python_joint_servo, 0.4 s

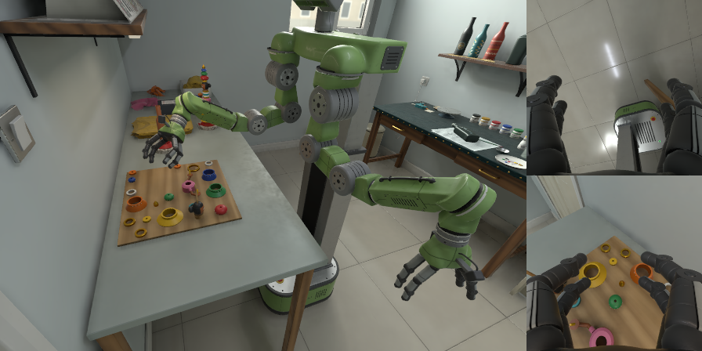R joints -4 -17 81 53 63 -91 77, 621 -14 197, 54 61 -58, 75 -66 0, 67, tips 18 -41 147, 18 41 147, -18 41 146, -18 -41 146. L joints 96 -11 80 53 57 -144 119, 29 660 124, -2 19 -98, 93 -36 -9, 126, tips 18 74 147, 18 -74 147, -18 -74 147, -18 74 147. Torso joints 646. Base. Camera 556 833 664, -31 -77 -56, -94 35 4
right.servo_j([-0.070, -0.291, 1.416, 0.932, 1.104, -1.581, 1.339])
right.gripper.move(0.067)
right.move_thumb(0.018, -0.041, 0.147)
right.move_index(0.018, 0.041, 0.147)
right.move_middle(-0.018, 0.041, 0.146)
right.move_ring(-0.018, -0.041, 0.146)
left.servo_j([1.682, -0.189, 1.398, 0.917, 0.992, -2.513, 2.081])
left.gripper.move(0.126)
left.move_thumb(0.018, 0.074, 0.147)
left.move_index(0.018, -0.074, 0.147)
left.move_middle(-0.018, -0.074, 0.147)
left.move_ring(-0.018, 0.074, 0.147)
torso.move(0.646)
base.move(0.000, 0.000, 0.000)

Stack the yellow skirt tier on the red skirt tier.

right.servo_j([-0.186, -0.129, 1.202, 0.797, 1.152, -1.460, 1.098])
left.servo_j([1.682, -0.190, 1.398, 0.917, 0.993, -2.513, 2.081])
